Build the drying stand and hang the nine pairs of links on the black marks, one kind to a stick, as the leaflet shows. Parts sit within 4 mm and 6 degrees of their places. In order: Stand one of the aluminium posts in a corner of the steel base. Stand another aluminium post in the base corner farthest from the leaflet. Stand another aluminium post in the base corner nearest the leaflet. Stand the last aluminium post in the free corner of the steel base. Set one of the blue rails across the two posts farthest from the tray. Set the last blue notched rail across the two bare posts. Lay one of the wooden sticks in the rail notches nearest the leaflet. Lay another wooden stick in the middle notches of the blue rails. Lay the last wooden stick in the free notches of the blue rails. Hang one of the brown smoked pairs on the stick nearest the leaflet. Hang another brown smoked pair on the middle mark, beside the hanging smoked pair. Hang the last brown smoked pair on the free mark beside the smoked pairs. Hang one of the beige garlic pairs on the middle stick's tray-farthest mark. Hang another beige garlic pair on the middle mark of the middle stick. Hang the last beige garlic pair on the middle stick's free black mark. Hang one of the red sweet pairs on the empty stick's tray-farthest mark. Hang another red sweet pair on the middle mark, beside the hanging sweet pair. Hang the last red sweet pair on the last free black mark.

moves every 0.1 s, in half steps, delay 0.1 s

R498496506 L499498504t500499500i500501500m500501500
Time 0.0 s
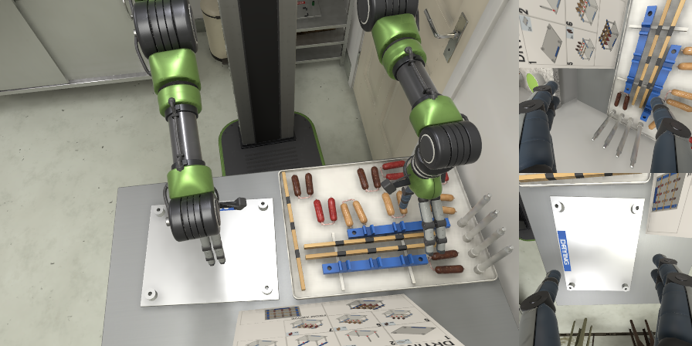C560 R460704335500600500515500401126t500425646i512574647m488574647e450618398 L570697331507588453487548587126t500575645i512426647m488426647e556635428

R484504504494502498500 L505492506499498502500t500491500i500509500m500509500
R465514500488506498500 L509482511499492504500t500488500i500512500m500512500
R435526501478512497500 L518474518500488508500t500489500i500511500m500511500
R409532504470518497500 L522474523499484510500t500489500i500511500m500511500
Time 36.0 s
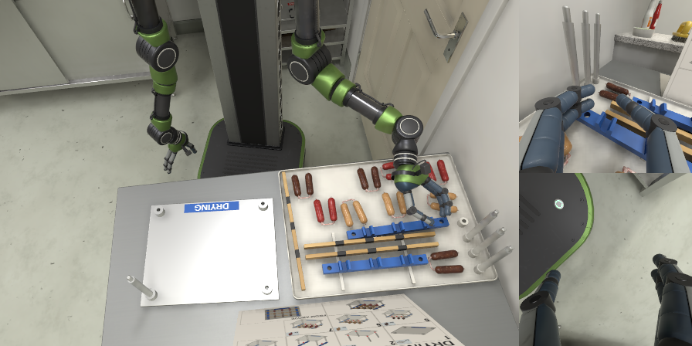C560 R394852474488599488431483430126t500425646i512574647m488574647e407712486 L601739353549525417414500449030t500524646i512477647m488477647e523712466

L586510513502490500500
L562512509500492500500
L540512507
hold
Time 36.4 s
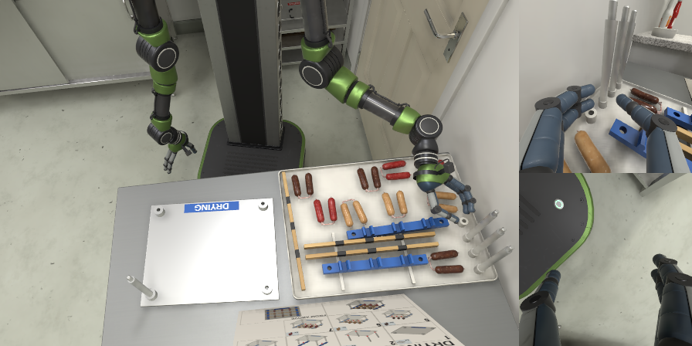C560 R394852474488599488431483430126t500425646i512574647m488574647e407712486 L615741355554526420417500444030t500524646i512477647m488477647e531711461

hold
hold
hold
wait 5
L504506480
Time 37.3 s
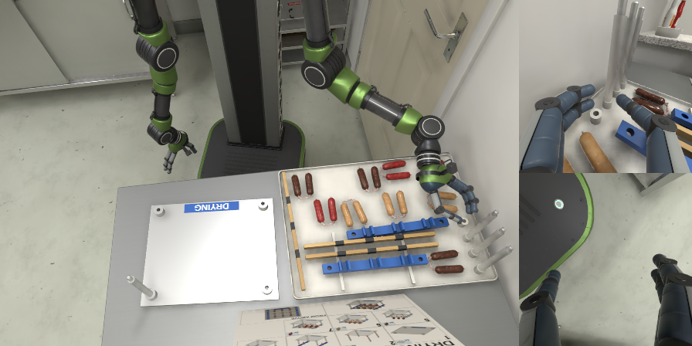C560 R394852474488599488431483430126t500425646i512574647m488574647e407712486 L617742356554526420417500444030t500524646i512477647m488477647e533710460

L511514462
L517514450
L523510452
L519502462
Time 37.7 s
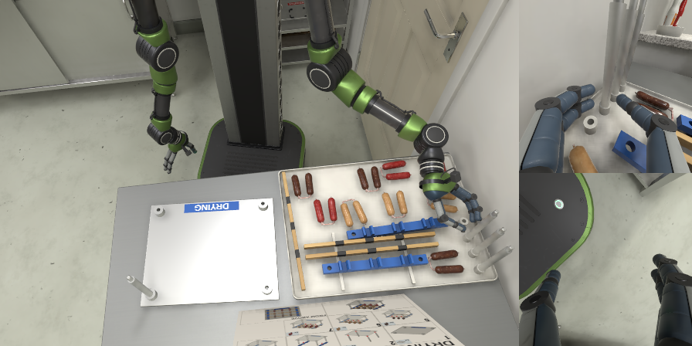C560 R394852474488599488431483430126t500425646i512574647m488574647e407712486 L618744350554526420417500444030t500524646i512477647m488477647e536709456

L516498474
L510498488
L504498496
hold
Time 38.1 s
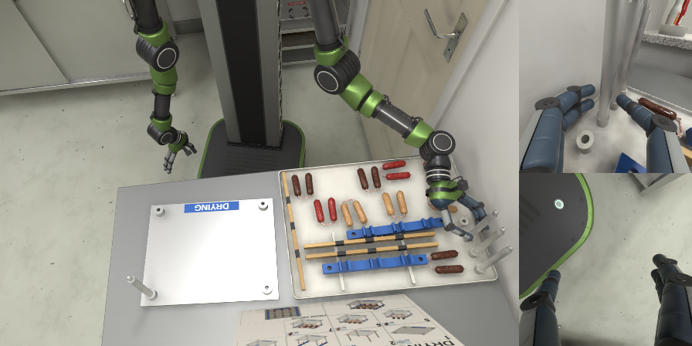C560 R394852474488599488431483430126t500425646i512574647m488574647e407712486 L622745345554526420417500444030t500524646i512477647m488477647e541707452

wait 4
L498498502
hold
hold
Lt500495500i500506500m500505500
hold
Lt500495500i500506500m500506500
Lt500495500i500506500m500506500
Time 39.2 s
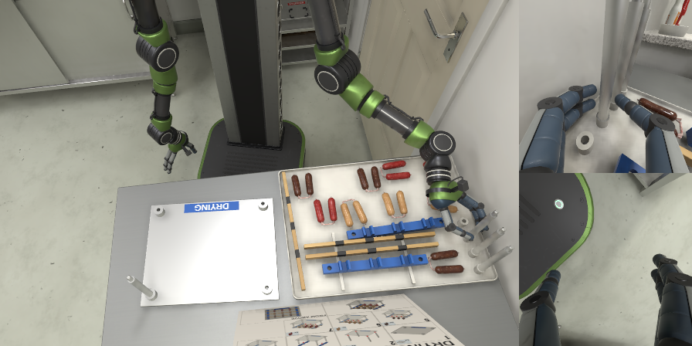C560 R394852474488599488431483430126t500425646i512574647m488574647e407712486 L622745344554526420417500444026t500522646i512479647m488479647e541707451

Lt500495500i500506500m500506500
Lt500495500i500506500m500506500
Lt500495500i500506500m500501500
Lt500500499i500506500
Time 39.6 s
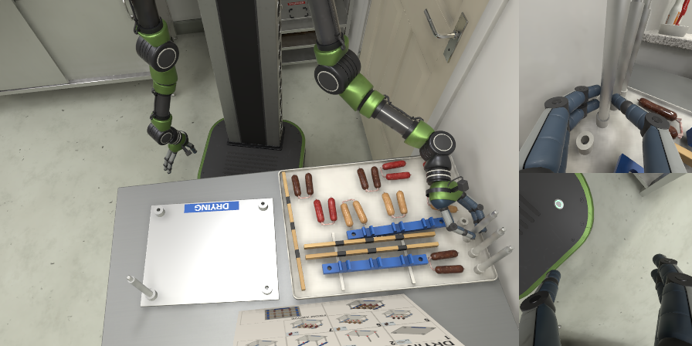C560 R394852474488599488431483430126t500425646i512574647m488574647e407712486 L622745344554526420417500444014t500516646i512486647m488485647e541707451

Lt500496498i500503498m500504498
Lt500493497i500506497m500508497
Lt500488495i500507496m500511496
Lt500489496
